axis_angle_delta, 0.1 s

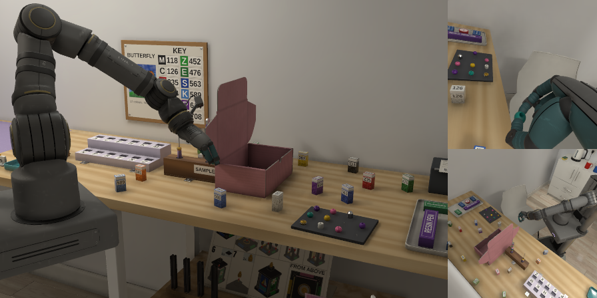R 446 -53 129, 44 -7 -89, -16 -99 -1, 4, tips 15 26 90, 16 48 91, 6 38 53. Base. Camera -170 -1005 498, 54 80 -28, 83 -56 -1

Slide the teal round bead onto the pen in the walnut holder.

position: -1.4 7.6 0.8; rotation: 0.04 0.53 0.85 2.0; gripper: 0.0; thumb: 0.0 0.4 -0.2; index: 0.1 -0.4 -0.2; middle: 0.0 0.0 0.1
base: 0.0 0.0 0.0
